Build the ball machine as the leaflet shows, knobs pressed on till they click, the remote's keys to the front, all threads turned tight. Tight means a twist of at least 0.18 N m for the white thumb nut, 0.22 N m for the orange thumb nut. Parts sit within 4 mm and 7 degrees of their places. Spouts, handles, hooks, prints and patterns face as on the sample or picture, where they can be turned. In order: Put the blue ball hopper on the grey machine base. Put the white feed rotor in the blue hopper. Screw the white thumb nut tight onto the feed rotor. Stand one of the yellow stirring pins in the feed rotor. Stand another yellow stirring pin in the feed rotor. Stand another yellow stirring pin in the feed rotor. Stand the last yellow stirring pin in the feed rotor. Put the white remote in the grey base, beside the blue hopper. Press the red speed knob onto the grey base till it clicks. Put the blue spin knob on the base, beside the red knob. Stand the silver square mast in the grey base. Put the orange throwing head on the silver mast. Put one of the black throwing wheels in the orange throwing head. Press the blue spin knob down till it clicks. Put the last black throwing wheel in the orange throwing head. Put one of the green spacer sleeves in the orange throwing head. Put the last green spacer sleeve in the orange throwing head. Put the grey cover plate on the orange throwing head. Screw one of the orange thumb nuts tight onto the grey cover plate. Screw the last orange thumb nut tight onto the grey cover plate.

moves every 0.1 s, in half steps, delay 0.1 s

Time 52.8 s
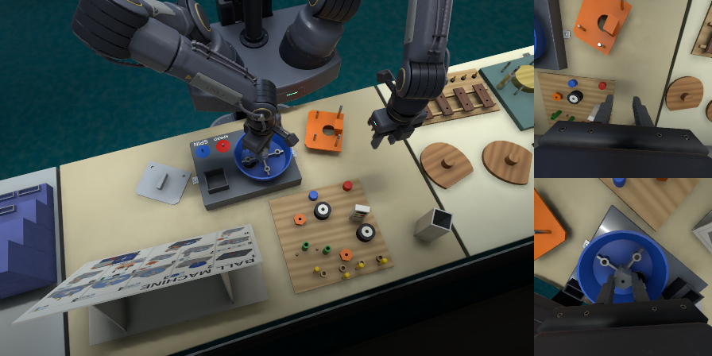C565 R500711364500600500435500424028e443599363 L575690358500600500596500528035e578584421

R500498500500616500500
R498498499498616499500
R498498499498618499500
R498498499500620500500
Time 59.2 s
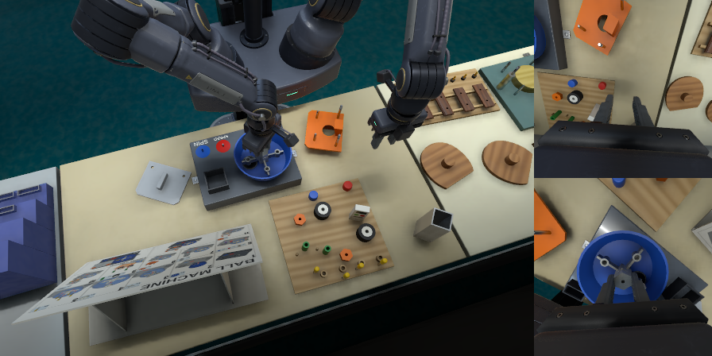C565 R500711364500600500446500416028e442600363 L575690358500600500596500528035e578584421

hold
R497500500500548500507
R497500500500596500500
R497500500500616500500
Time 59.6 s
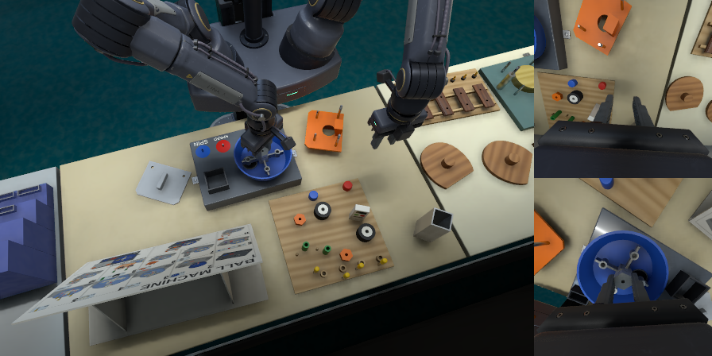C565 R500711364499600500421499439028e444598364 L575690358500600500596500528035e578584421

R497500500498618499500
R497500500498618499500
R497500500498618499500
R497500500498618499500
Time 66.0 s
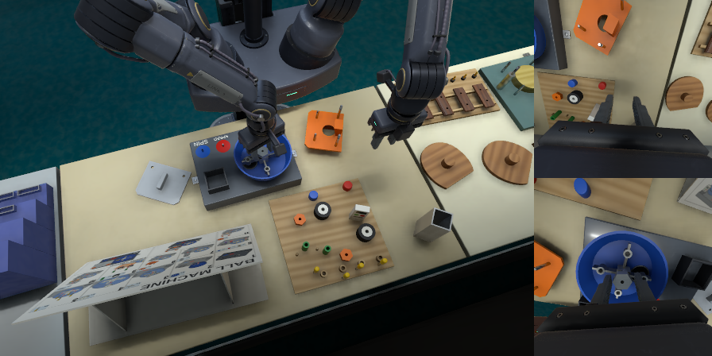C565 R500712364500600500430500428040e443599363 L575690358500600500596500528035e578584421

R499500502500454500500
hold
R500498503
hold
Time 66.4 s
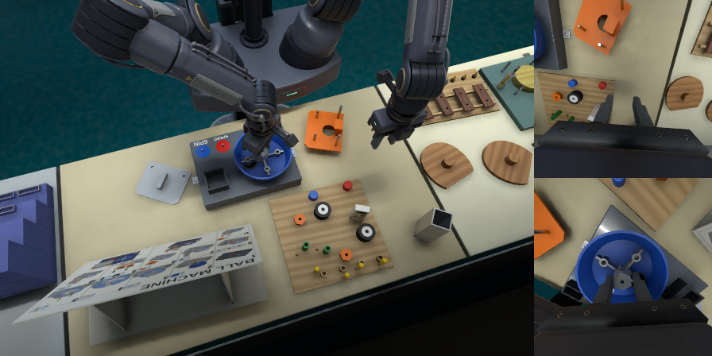C565 R500712364500600500446500416029e442600362 L575690358500600500596500528035e578584421

hold
hold
hold
R500498500500550500507
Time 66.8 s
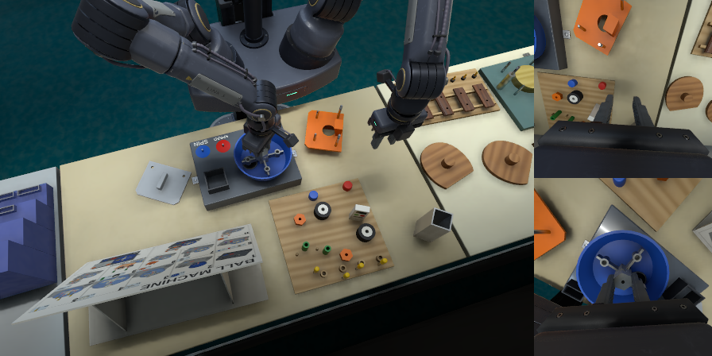C565 R500712364500600500446500416029e442600362 L575690358500600500596500528035e578584421

R500498500500598500500
R497498500500632500507
R496498502500632500507
R497498500500626500500
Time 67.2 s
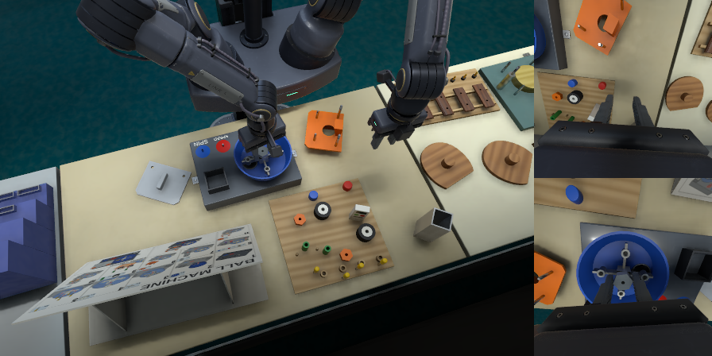C565 R500712364500600500403500476033e447596366 L575690358500600500596500528035e578584421

R498498499499622502500
R498498499500618500497
R499498502500592500500
R499498502499548502497
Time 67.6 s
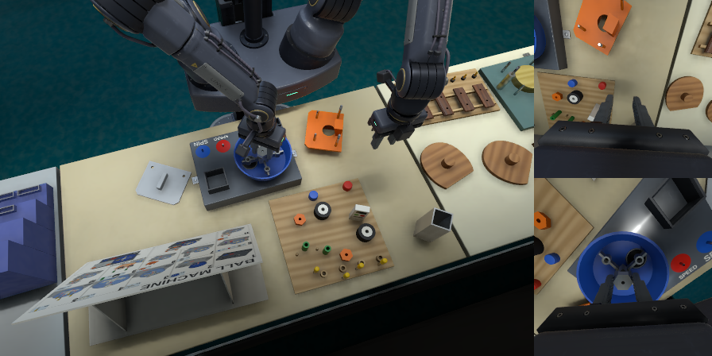C565 R500712364500600500416500554034e451592370 L575690358500600500596500528035e578584421

hold
hold
R499498502500500500508
hold
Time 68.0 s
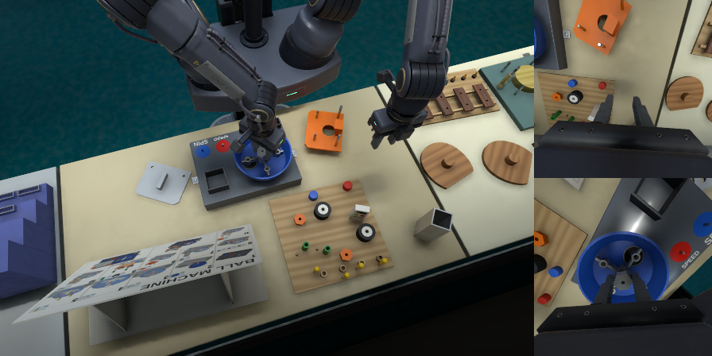C565 R500712364500600500419500558041e452592371 L575690358500600500596500528035e578584421

hold
hold
R497480500500502500500 L499512484498500499491
R490460497500504500500 L499526462496500499500
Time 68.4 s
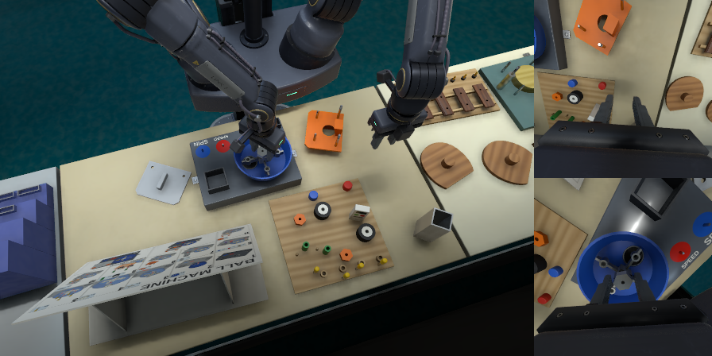C565 R500710364500600500419500559041e451591371 L575691357500600500596500528035e578585419

R466450482500516500500 L499532434494500498500
R444452468500530500500 L499530414490500497500
R427462458500540500500 L497526403490502497500
R416470453500544500500 L499522400490502497500
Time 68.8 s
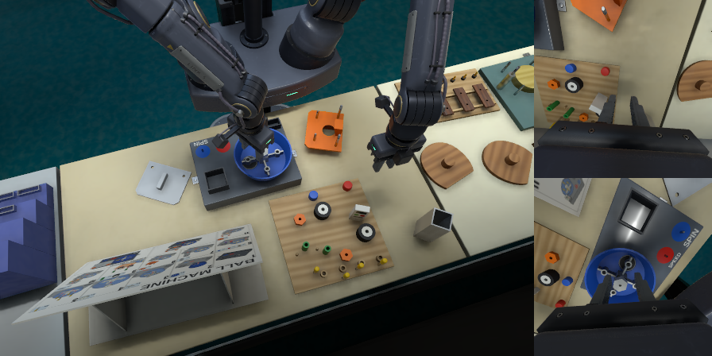C565 R487700356500600500435500576041e439586380 L575698337502600493596500527026e577592406

R408478449500546500500 L499520397488502496500
R408482449500548500500 L501520398488500496500
R408486449500548500500 L501520398488500496500
R408488449499548502500 L501522398488502496500
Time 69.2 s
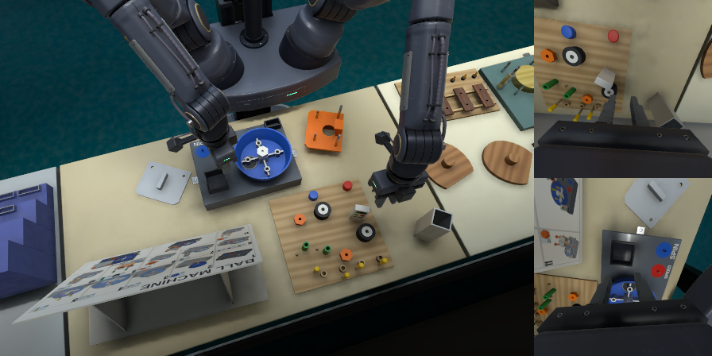C565 R470697346501600500461500592041e430584387 L575703318504599487596500527026e575603392

R406490448499548502500 L499522397488502496500
R409490448500548500500 L500524403490500497500
R409492448500548500500 L500524416490500497500
R406492448499550502500 L500524433491500498500
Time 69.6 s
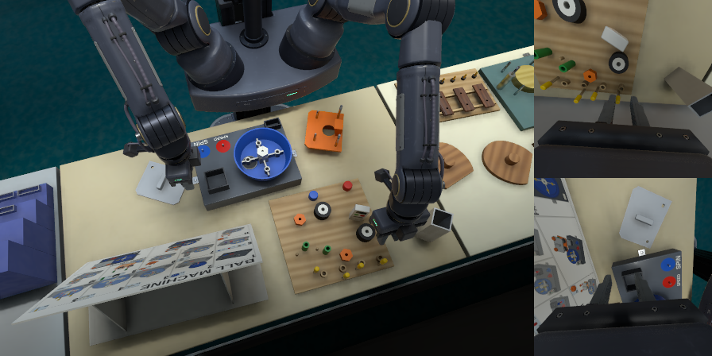C565 R450695335501600500497500600041e425585389 L575708297506598480596500526026e571617380

R410494451499548502500 L501520458493502500500
R411494449500546500500 L503516480
R411492449500546500500 L502508494498500499500
R409492448499548502500 L501502498
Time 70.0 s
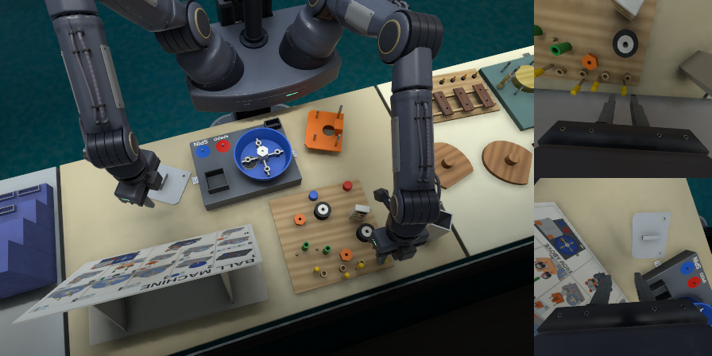C565 R430694323501600500531499595041e422588386 L575712290506597477597500526026e570624376

R409492448499548502500
R413492453500546500500
R421490456500542500500
R437488464499534502500
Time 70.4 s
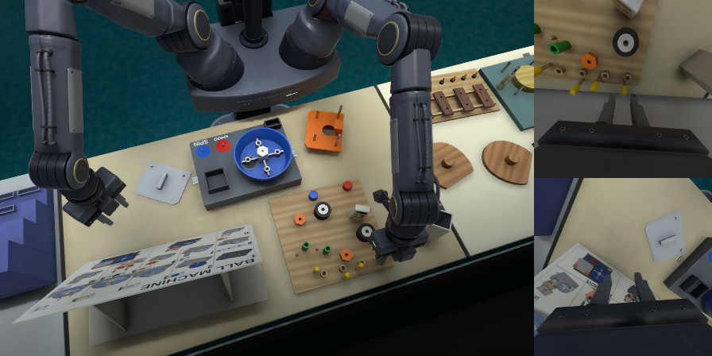C565 R410692311501600500564499577041e419593379 L575712290506597477597500526026e570624376

R458486476499524502500
R477486488499514502500
R491490496
R497496500500502500500
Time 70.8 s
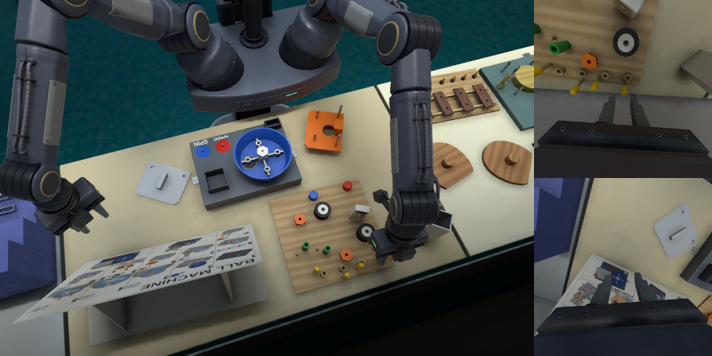C565 R405690309500600500571500571041e419595377 L575712290506597477597500526026e570624376

R500498503
hold
hold
hold
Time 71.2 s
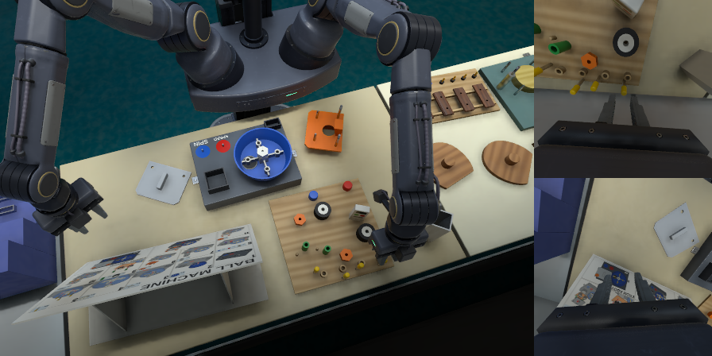C565 R405690309500600500571500570041e419595377 L575712290506597477597500526026e570624376

R503498502
R505496504 L502498504
R503496502
L503498502
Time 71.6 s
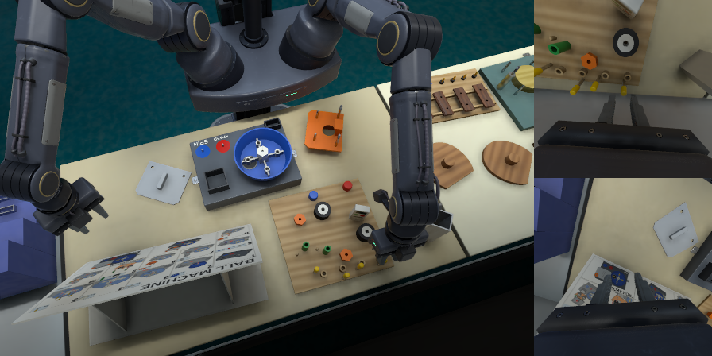C565 R405690309500600500571500570041e419595377 L575712290506597477597500526026e570624376

hold
hold
L500518503
L500536503
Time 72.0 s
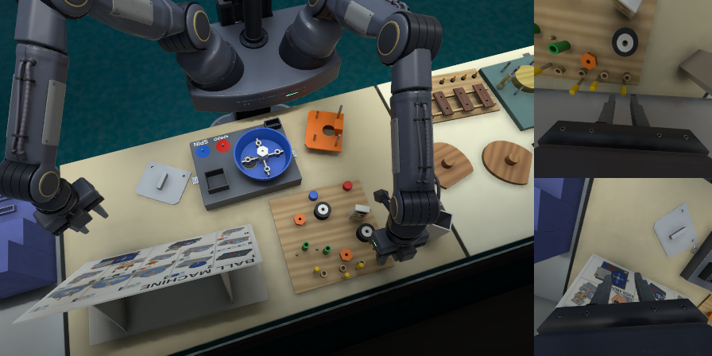C565 R405690309500600500571500570041e419595377 L575713290506597477597500526026e570624376

L500540503
L500530503
L500516503
hold
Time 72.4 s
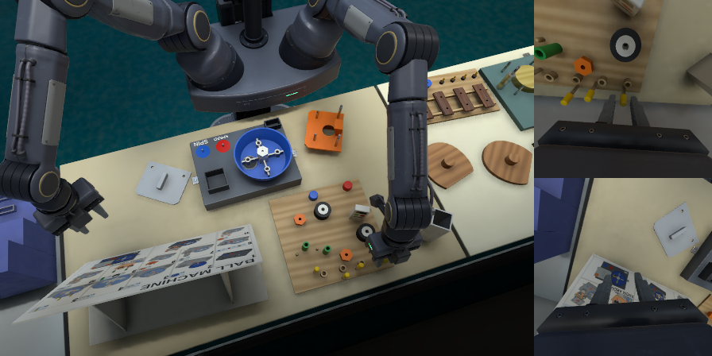C565 R405690309500600500571500570041e419595377 L575720290506597477597500526026e570628374

hold
L500498503499500502474
hold
hold
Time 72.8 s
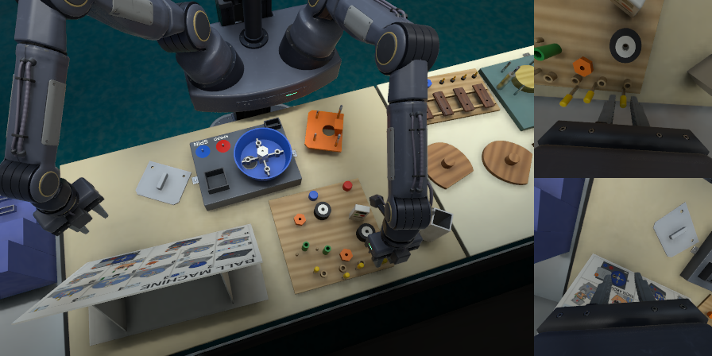C565 R405690309500600500571500570041e419595377 L575720290506597477597500526026e570628374

hold
hold
hold
hold
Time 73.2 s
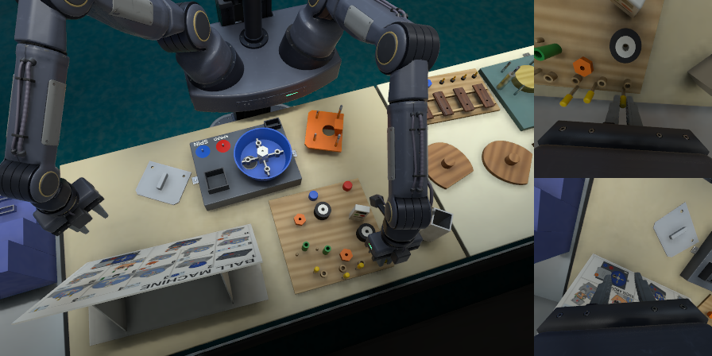C565 R405690309500600500571500570041e419595377 L575720290506597477597500526010e570628374

hold
L498476506
L489452514
L468436536
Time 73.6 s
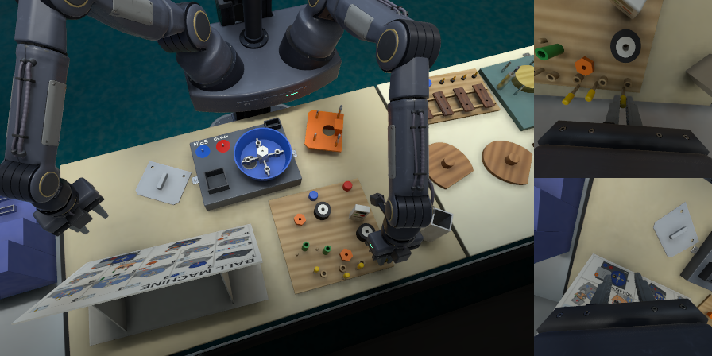C565 R405690309500600500571500570041e419595377 L573714292506597476597501526010e570624376

L449438559501502498500
L435444574
L429452579500502500500
L429460579
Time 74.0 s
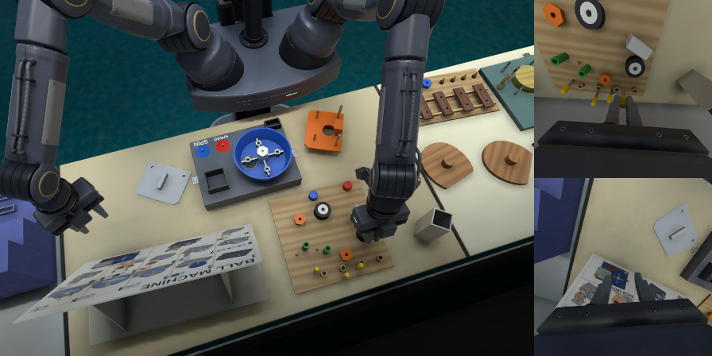C565 R405690309500600500571500570041e419595377 L561704305506597476597500525010e565605386

L428466581502502501500
L427470582502504501500
L425472584
L427476582e473458547
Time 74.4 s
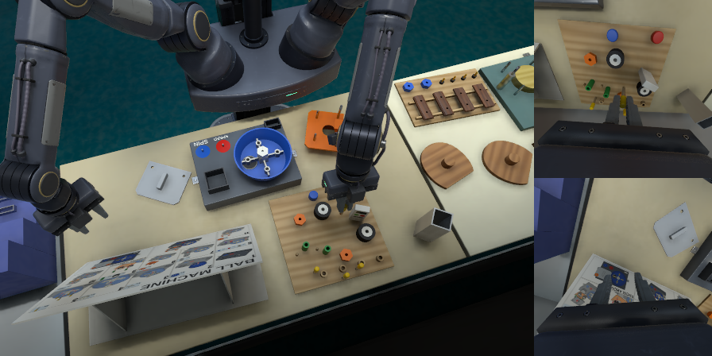C565 R405690309500600500571500570041e419595377 L543697325505597476597500523010e558592397

L427478582500502500500
L425482584
L427484582502502501500
L425486584502504501500
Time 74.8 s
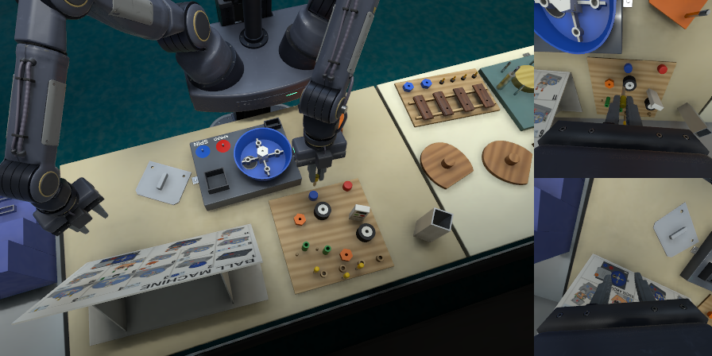C565 R405690309500600500571500570041e419595377 L529693340505597476598500522010e551585408

L424488586
L423494587500502500500
L423498584501502498500
L424504583
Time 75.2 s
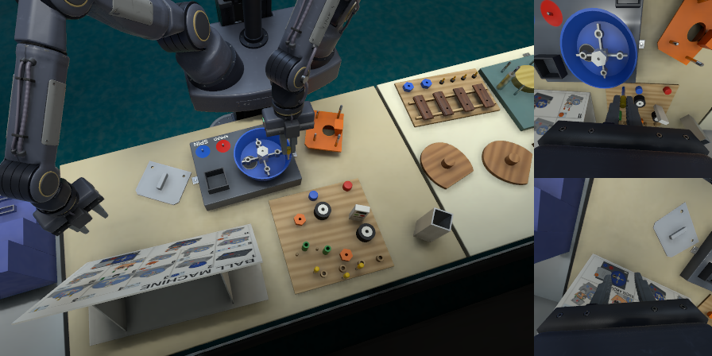C565 R405690309500600500571500570041e419595377 L512692359505597476598500520010e543580418

L429514579502502501500
L442528569
L458536551500502500500
L476536529
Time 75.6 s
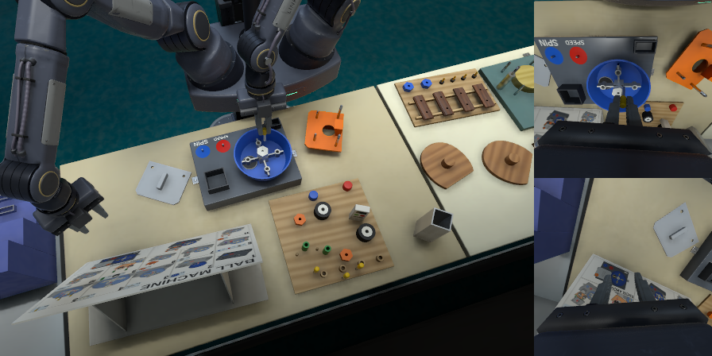C565 R405690309500600500571500570041e419595377 L499697373505597476598499519010e532580421

L492530511
L500516503
hold
hold
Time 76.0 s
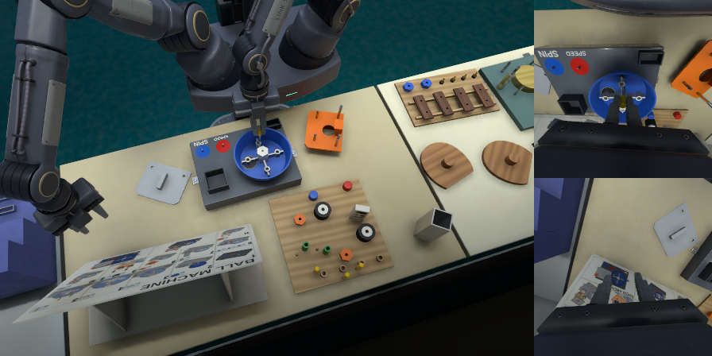C565 R405690309500600500571500570041e419595377 L498702374505597476598500518010e528581420

hold
hold
L502500501
hold
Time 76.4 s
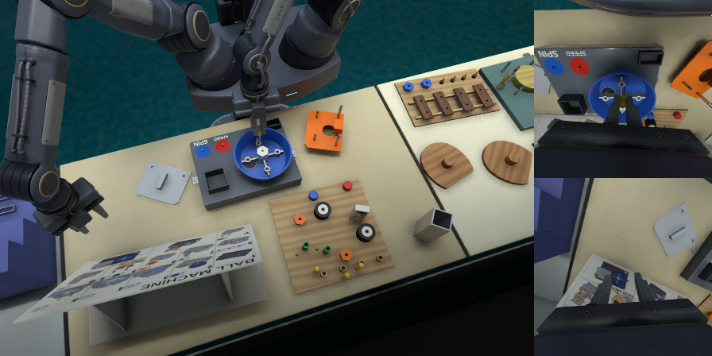C565 R405690309500600500571500570041e419595377 L498702374505597476598500518010e528581420

hold
hold
hold
hold
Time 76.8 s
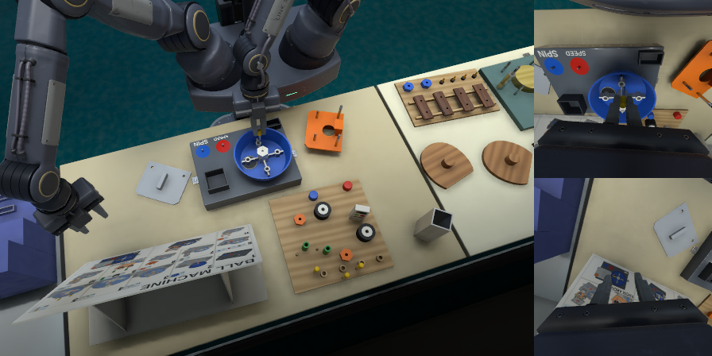C565 R405690309500600500571500570041e419595377 L498702374505597476598500518010e528581420

hold
L498504503499502502500
L493508502
L494512501
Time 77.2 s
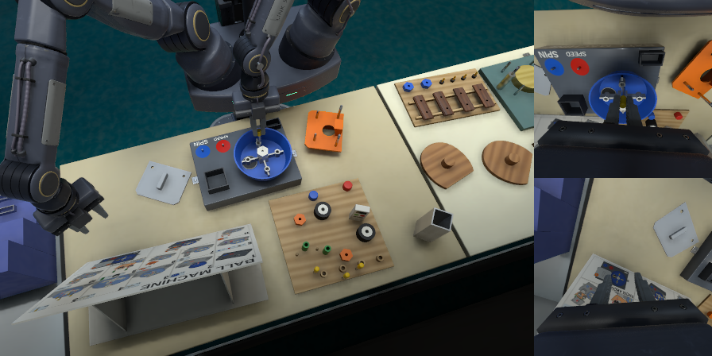C565 R405690309500600500571500570041e419595377 L497703374504597476598500517010e527582420

L499512502
L500512503
L500512503
L502508501
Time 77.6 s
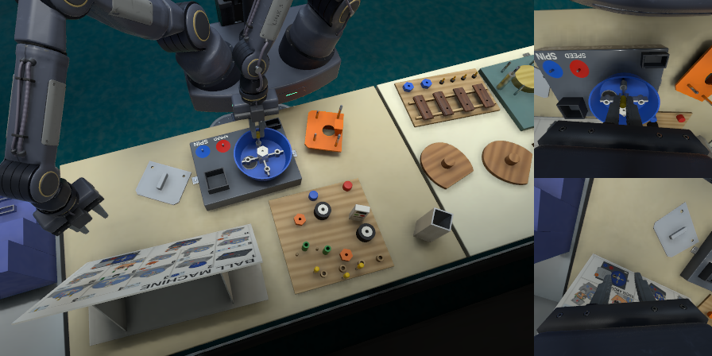C565 R405690309500600500571500570041e419595377 L497705374504597476598500517010e525583419

hold
hold
L503512502
L503522502
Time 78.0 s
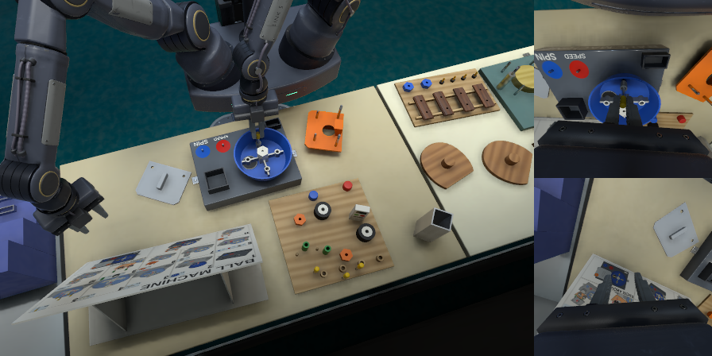C565 R405690309500600500571500570041e419595377 L497707374504597476598500517010e524583418

L502524501
L503524500
L503522500
L503526500
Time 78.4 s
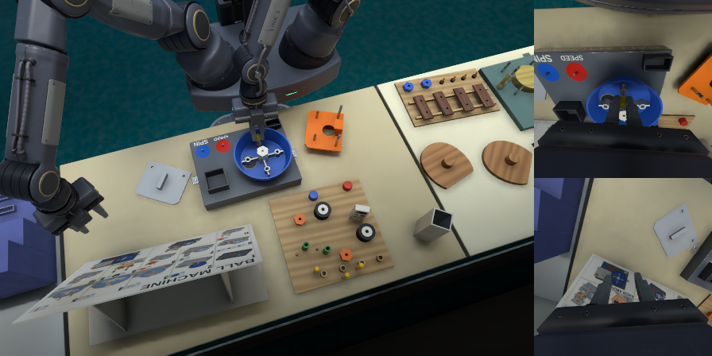C565 R405690309500600500571500570041e419595377 L497709374504597475598500517010e522584417

hold
hold
L503514500502500501510
L503502502
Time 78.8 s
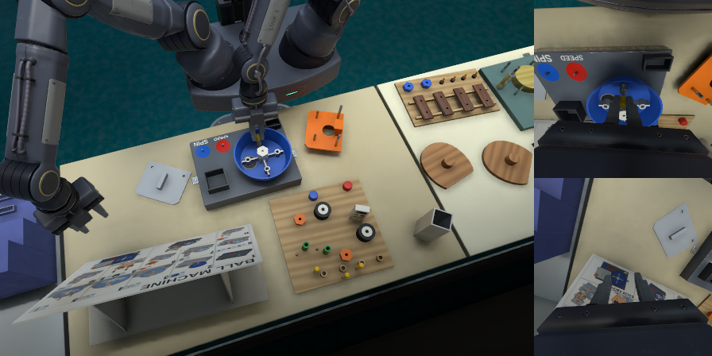C565 R405690309500600500571500570041e419595377 L497709374504597476598500517010e522585417

L503500502
hold
hold
hold
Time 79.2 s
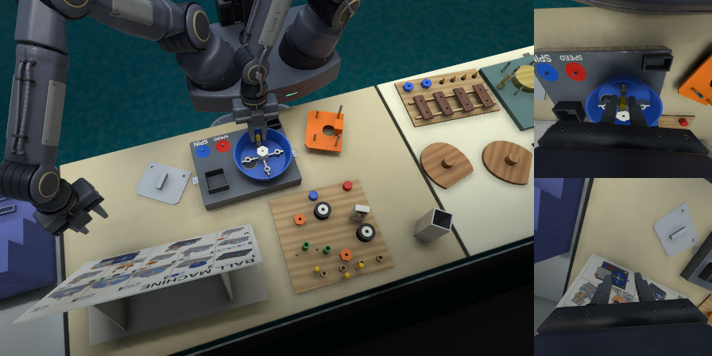C565 R405690309500600500571500570041e419595377 L497709374504597476598500517020e522585417

hold
hold
hold
L504474498500500500505
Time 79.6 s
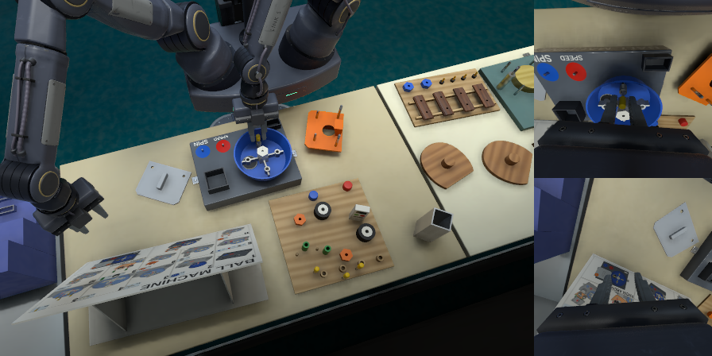C565 R405690309500600500571500570041e419595377 L497709374504597476598500517020e522584417

L511452488
L525442469500502500500
L540444450
L553456432500504500500
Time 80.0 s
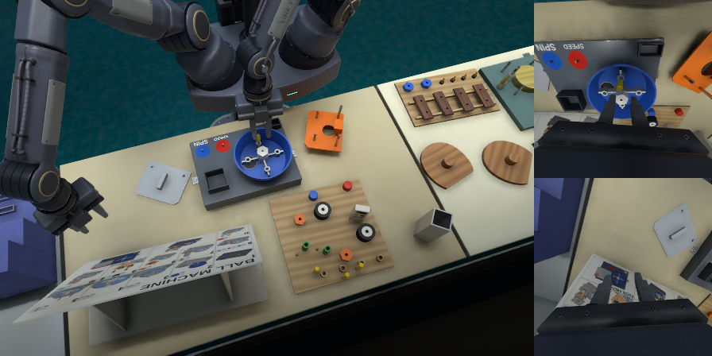C565 R405690309500600500571500570041e419595377 L502698367504597476599500517025e534581418

L559472424500506500500
L562484419500506500500
L563492418500504500500
L563500418498504499500
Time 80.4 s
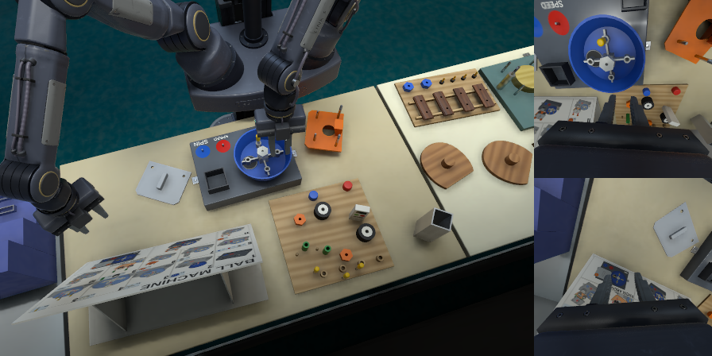C565 R405690309500600500571500570041e419595377 L516694347503597476599500512025e545583411

L563504418498506499500
L563508418
L562512419499504502500e542536449
L563514418499506502500
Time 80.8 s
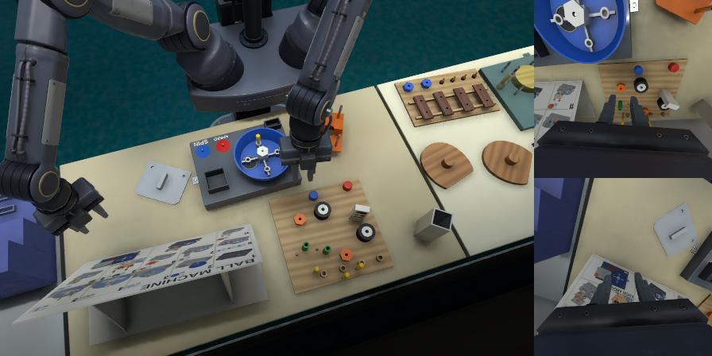C565 R405690309500600500571500570041e419595377 L528696331502597476600500509025e553589401

L564516420
L561518421498504499500
L560520422498506499500
L560524422
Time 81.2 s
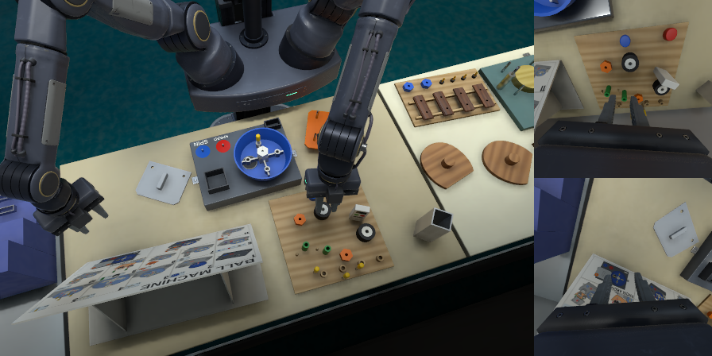C565 R405690309500600500571500570041e419595377 L543700311501597476600500505025e560599390

L561526421500504500500
L559528424500506500500
L559532424
L552532434497504500500
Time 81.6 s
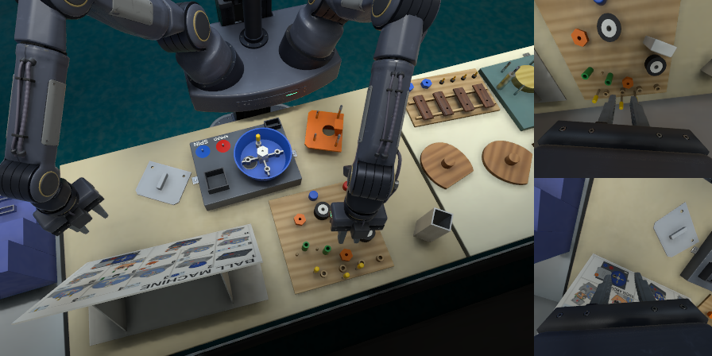C565 R405690309500600500571500570041e419595377 L554706297500597477600500502025e565614380

L542530447497504500500
L528524466
L516518482
hold
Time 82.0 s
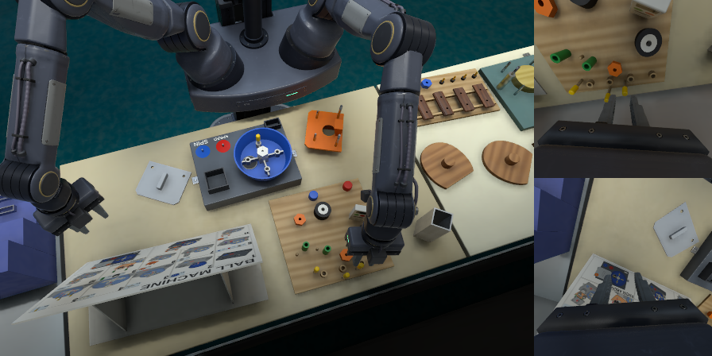C565 R405690309500600500571500570041e419595377 L560712288500597476600500500025e567625375

L502502501
hold
hold
hold
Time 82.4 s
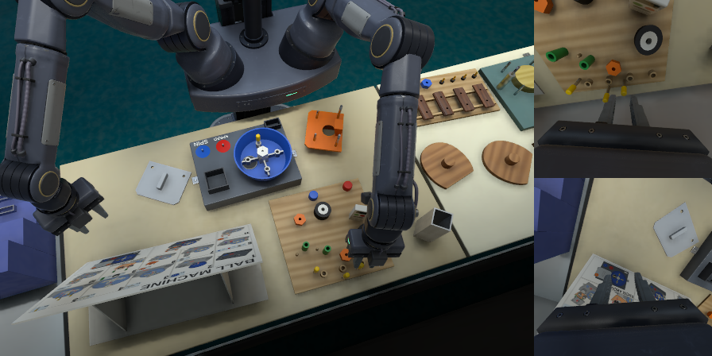C565 R405690309500600500571500570041e419595377 L560712288500597476600500500025e567626374

hold
hold
hold
hold
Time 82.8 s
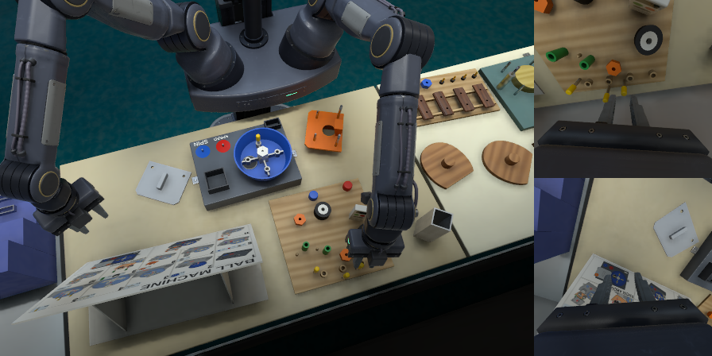C565 R405690309500600500571500570041e419595377 L560712288500597476600500500025e567626374

hold
L502516501
L503534502
L503540502
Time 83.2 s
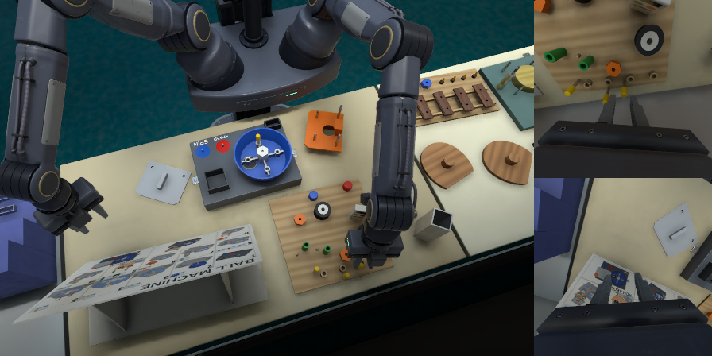C565 R405690309500600500571500570041e419595377 L560716288500597476600500500025e567628374

L503530502
L500516503
hold
hold
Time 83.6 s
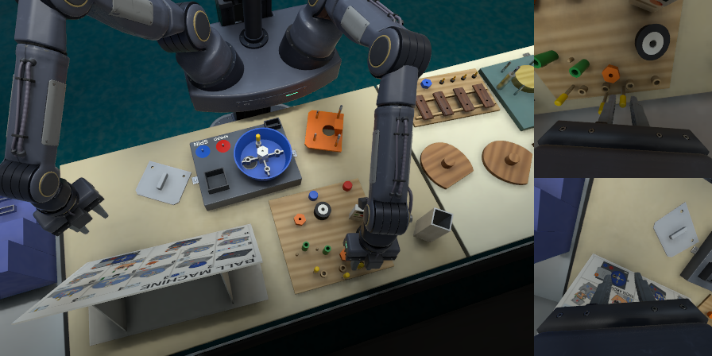C565 R405690309500600500571500570041e419595377 L560720288500597476600500500025e567630373

L500498503500502500475
hold
hold
hold
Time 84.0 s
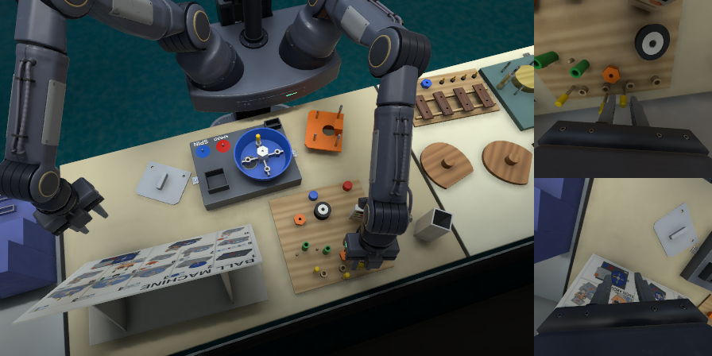C565 R405690309500600500571500570041e419595377 L560720288500597476600500499011e567630373

hold
hold
hold
hold
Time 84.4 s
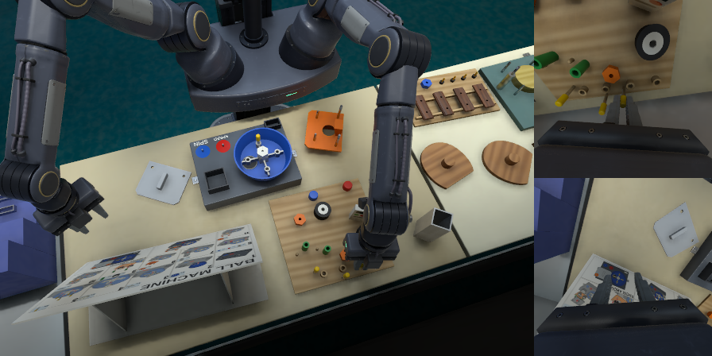C565 R405690309500600500571500570041e419595377 L560720288500597476600500499010e567630373

L498476506
L491452516500502500500
L469436535500506500500
L448438556500510500500
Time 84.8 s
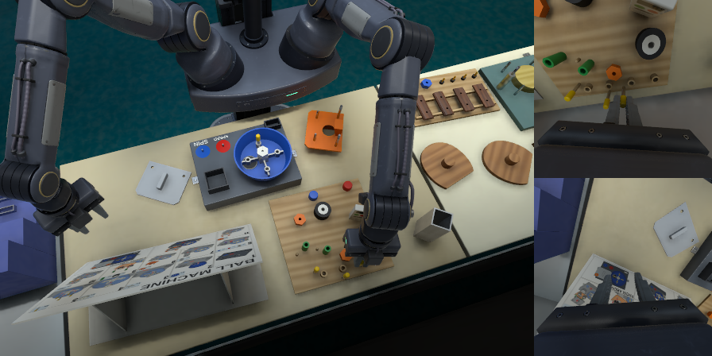C565 R405690309500600500571500570041e419595377 L557712291499597476600500497010e567622376

L434446568500514500500
L430456575500514500500
L427464578502514501500
L425468581502516501500
